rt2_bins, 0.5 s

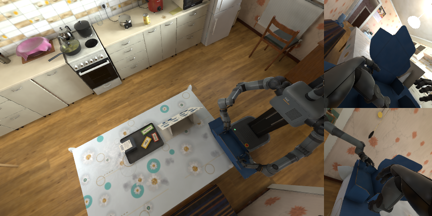R 537 -140 129, 13 40 -91, 29 86 42, 62, tips 16 8 123, 27 86 125, 6 87 124, -16 87 121. L 557 148 77, 3 -99 -11, -100 -4 3, 51, tips 19 1 122, 27 -89 125, 6 -44 75, -13 -40 67. Base. Camera 1182 35 1403, -13 -43 -89, -90 42 -7

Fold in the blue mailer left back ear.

0 128 128 128 128 128 128 91 128 128 128 128 128 128 128 128 128 128 128 128 128 128 129 128 135 128 99 128 128 128 128 128 128 128 128 128 128 128 128 128 128 128
